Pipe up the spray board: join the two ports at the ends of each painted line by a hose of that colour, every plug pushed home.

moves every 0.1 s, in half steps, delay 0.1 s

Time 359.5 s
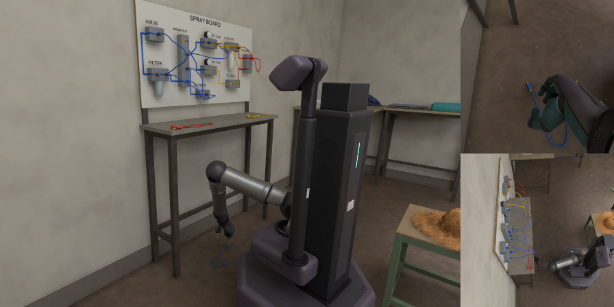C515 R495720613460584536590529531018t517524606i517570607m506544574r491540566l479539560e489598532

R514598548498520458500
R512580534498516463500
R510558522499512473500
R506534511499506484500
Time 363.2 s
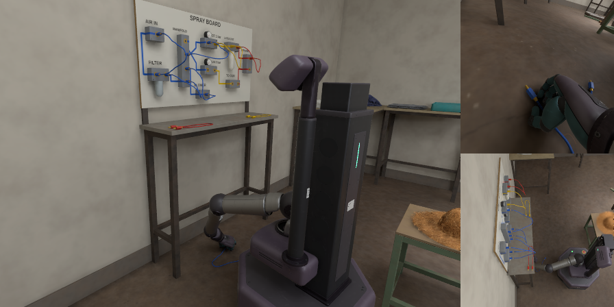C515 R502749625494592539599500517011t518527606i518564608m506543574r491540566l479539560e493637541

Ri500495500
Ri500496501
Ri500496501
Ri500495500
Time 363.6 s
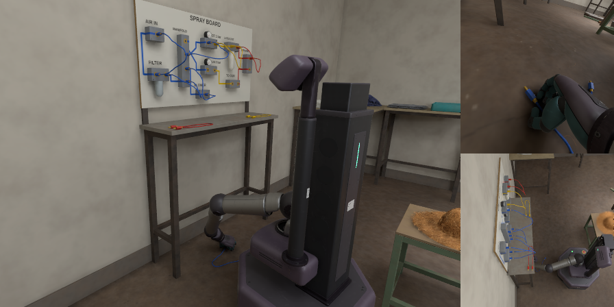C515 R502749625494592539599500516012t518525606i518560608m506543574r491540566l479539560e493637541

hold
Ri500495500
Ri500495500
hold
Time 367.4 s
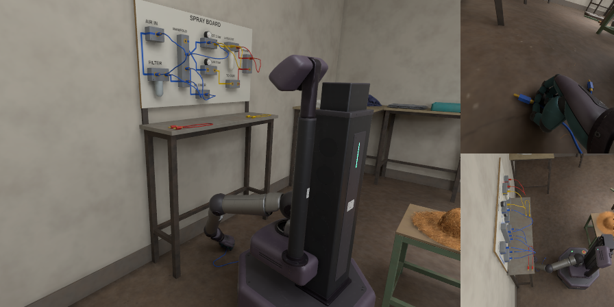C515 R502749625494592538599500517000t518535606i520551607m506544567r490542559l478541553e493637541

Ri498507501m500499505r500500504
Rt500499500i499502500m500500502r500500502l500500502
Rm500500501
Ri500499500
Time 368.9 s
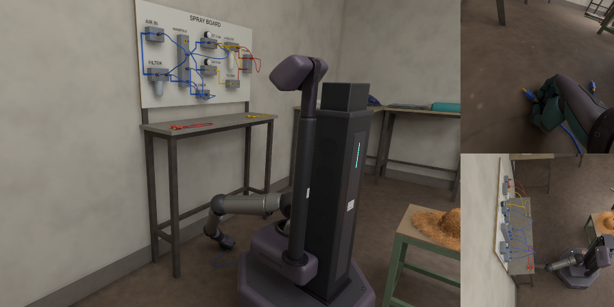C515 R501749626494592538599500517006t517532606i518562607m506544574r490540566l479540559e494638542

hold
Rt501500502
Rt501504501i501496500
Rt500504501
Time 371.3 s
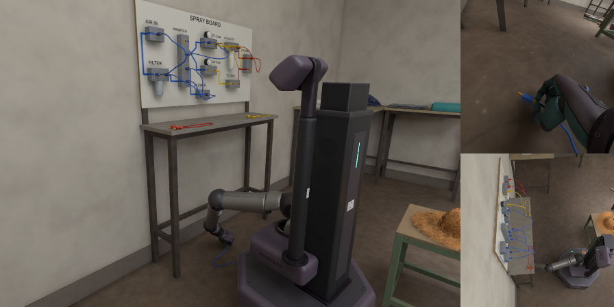C515 R501742626494592538599500517000t517537606i519553608m506545563r490542557l478541552e492631541

R504482499496498506500
R507462496492496513500
R511438490486492526500
R512420481480488534500e523348541
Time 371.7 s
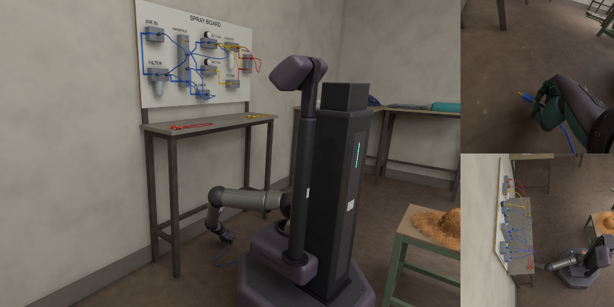C515 R502739626490593536598504518000t517537606i519553608m506545563r490542557l478541552e491628541

R514404472478486539500t501506497i501494497r500501499e545320552
R512394462476486540500i501493496
R510390450474484543500t501508496r500501499
R507390440474484543500t501509495i501492495m500500499
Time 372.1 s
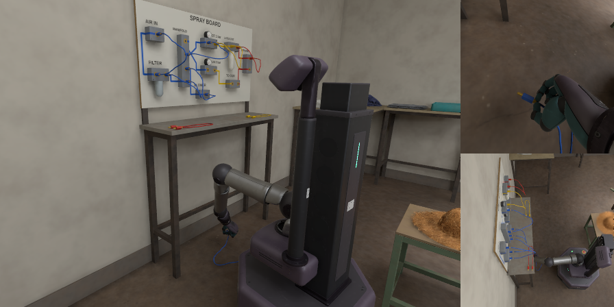C515 R503725621469592524594526522000t517537606i520553608m506545563r490542556l478542552e496603548

R504394431474484543500t501510495i501491495l500500499
R500398426474484543500i501491494
R497404418474484543500
R494408415473484543500i499491494
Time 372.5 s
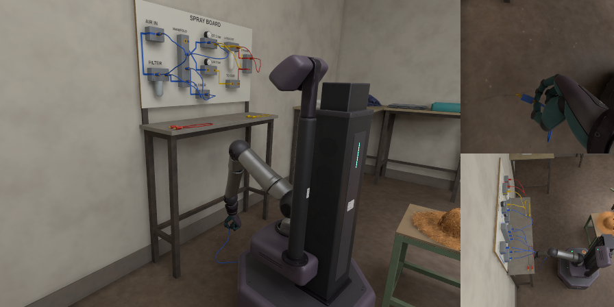C515 R503708610447584508583550524000t517537606i522553608m506545563r490543556l478542551e515576556

R492412410473484543500
R489416406473484545500
R488420405475484545500
R488422405475484545500
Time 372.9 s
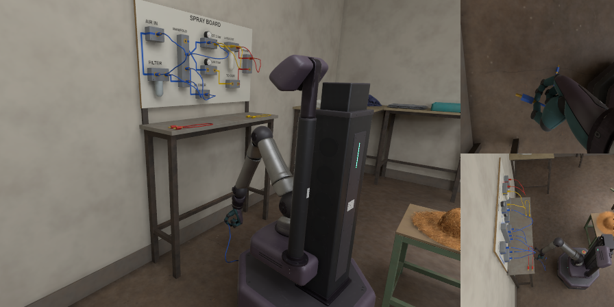C515 R501694595429570492567571522000t517537606i522553608m506545563r490543556l478542551e540560561

R490422404474484543500e669484512
R490420404473484543500e665496507
R491418406473484543500
R490416408473484545500
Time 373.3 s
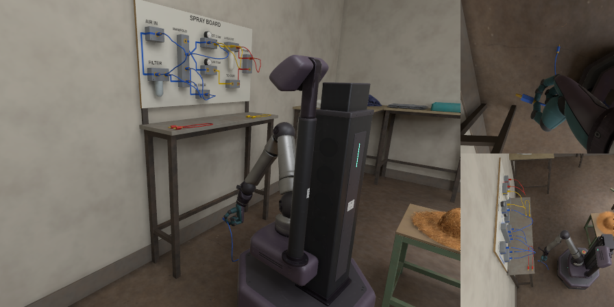C515 R499682580417551477548586516000t517537606i522553608m506545563r490543556l478542551e566556562

R490414410473486545500
R491412412473486545500
R492410414473484545500
R494408415473484545500
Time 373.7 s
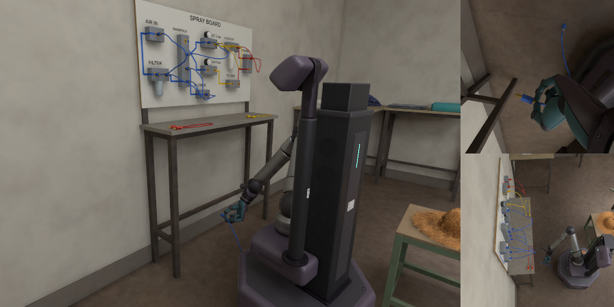C515 R497670567411530467529595508000t517537606i522553608m506545563r490543556l478542551e587558561

R495406417473484545500e612550489
R495406419473484545500
R496412427474486543500
R498420437476486540500
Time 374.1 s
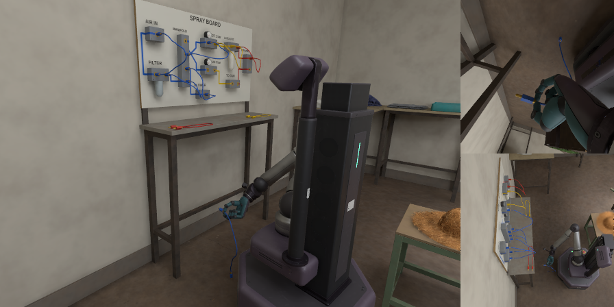C515 R496652552410499456503600493000t517537606i522553608m506545563r490543556l478542551e605564559

R499432448480488534500
R499446460484490527500
R499466473489494518500
R500482487
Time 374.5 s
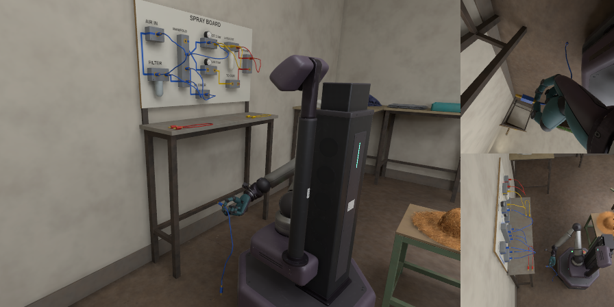C515 R496641543415479452486597482000t517537606i522553608m506545563r490543556l478542551e615572559

hold
hold
hold
hold
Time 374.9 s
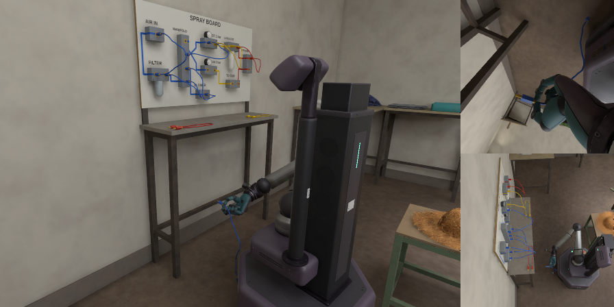C515 R496640542416475451483597480000t517537606i522553608m506545563r490543556l478542551e617574559

hold
R499498498
R499492498e502494499
R499484498e502486499
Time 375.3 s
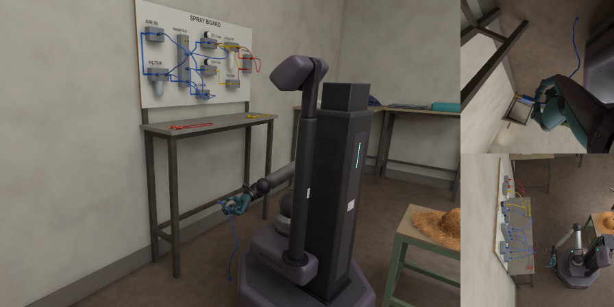C515 R496640542416475451483597480000t517537606i522553608m506545563r490543556l478542551e617574559

R500476500e502478499
R500466500e501468502
R500458500e501458502
R500450500t501506497i499494496e501450502
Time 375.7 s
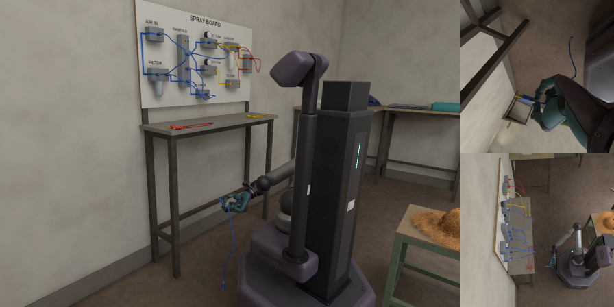C515 R496636542416475451483597480000t517537606i522553608m506545563r490543556l478542551e617571559

R500442500t500504498i498496497e499442498
R500434500e500436494
R500432500i499495497m500500501l501500501e501434491
R501436497e501440496
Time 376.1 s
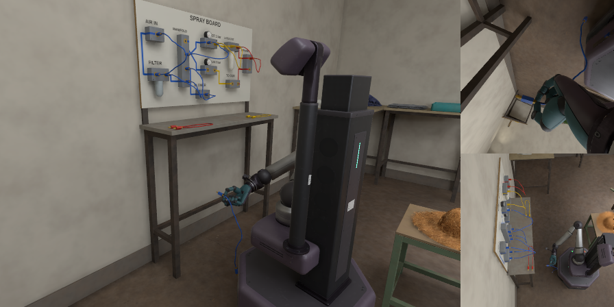C515 R496626543416475451483597480000t517537606i519553608m506545563r490543556l478542551e617563559

R501438497e501440497
R501438497e500440500
R500440500e500440500
R500440500e500440500
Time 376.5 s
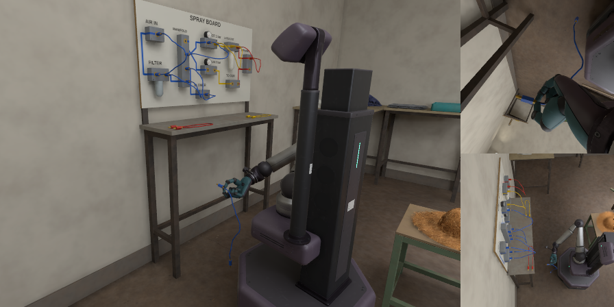C515 R496617542416475451483597480000t516537606i519553608m507545563r490543556l478542551e617553558

R500440500e500442500
R499442498e500442500
R499444498e500444500
R499446498e500446500
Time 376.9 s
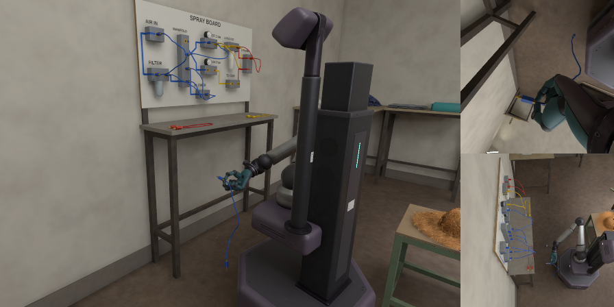C515 R496607542416475451483597480000t516537606i519553608m507545563r490543556l478542551e617544558

R500446500e500446500
R500446500e500446500
R500446500e500446500
R500448500e501448502
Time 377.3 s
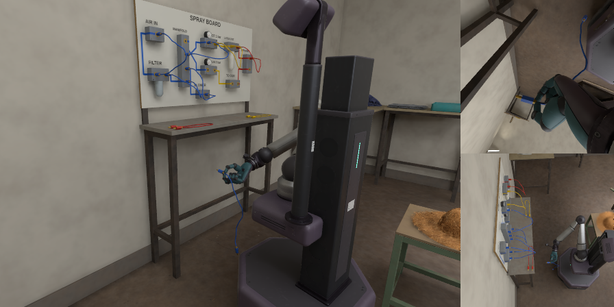C515 R496599542416475451483597480000t516537606i519553608m507545563r490543556l478542551e617535558

R502444499e502446499
R502444499e502444499
R501442497e500444500
R499444498e501444502
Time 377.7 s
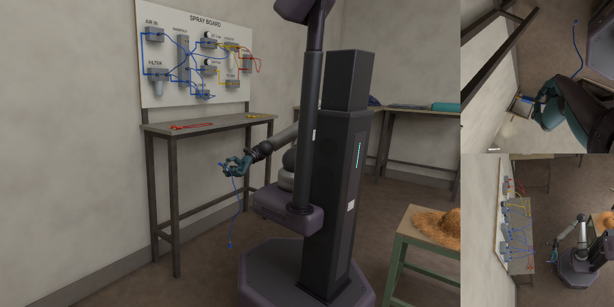C515 R496592542416475451483597480000t516537606i519553608m507545563r490543556l478542551e617527558

R499444498e499444503
R500442500e500442500
R500442500e500442500
R500442500e500444500
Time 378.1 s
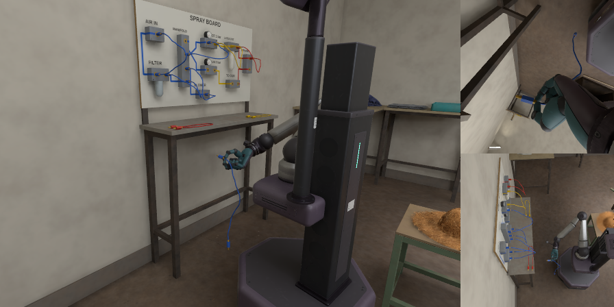C515 R496582542416475451483597480000t516537606i519553608m507545563r490543556l478542551e617518558

R499440498e500442500
R499442498e501444502
R499442498e500442500
R502444499e500444500
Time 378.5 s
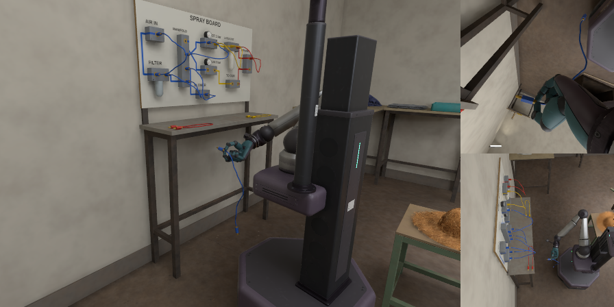C515 R496573542416475451483597480000t516537606i519553608m507545563r490543556l478542551e617509558

R502444499e500444500
R502440499e500442500
R499438498e500440500
R499440498e500440500
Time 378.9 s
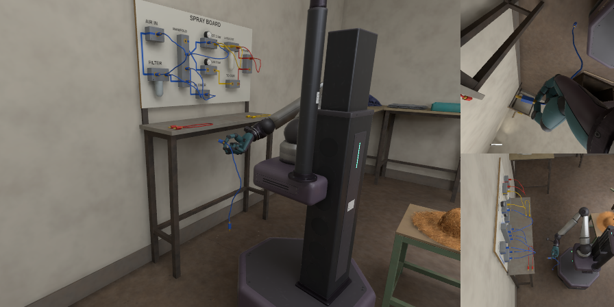C515 R496564542416475451483597480000t516537606i519553608m507545563r490543556l478542551e617500558

R499442498e500442500
R500444500e500444500
R500444500e500446500
R500444500e500446500
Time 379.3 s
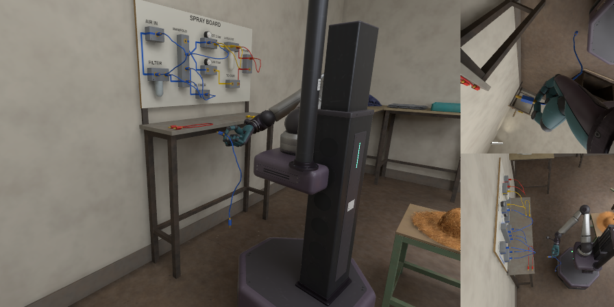C515 R496556542416475451483597480000t516537606i519553608m507545563r490543556l478542551e617491558

R499444498e500446500
R501446497e500446500
R501448497e499448503
R502454499e500452506
